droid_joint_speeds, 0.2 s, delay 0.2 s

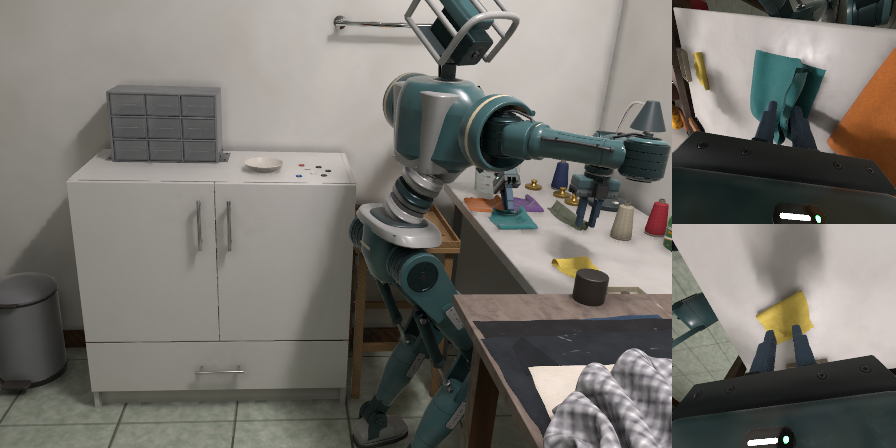R joints 93 66 -100 129 90 -84 -10, 335 -246 884, -6 2 -100, 95 -30 -6, 24. L joints 75 53 -103 105 -64 49 15, 376 119 795, -19 -62 -76, 23 73 -65, 21. Torso joints 347. Base. Camera -842 -1400 1416, 36 87 -35, 93 -37 4

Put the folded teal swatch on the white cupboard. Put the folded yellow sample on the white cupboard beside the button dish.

[-0.01, 0.00, -0.01, 0.00, -0.02, 0.01, 0.00, 0.78, 0.49, 0.03, -0.22, 0.26, -0.39, 0.17, 0.57, 0.79, 0.007, 0.000, 0.000, 0.00]
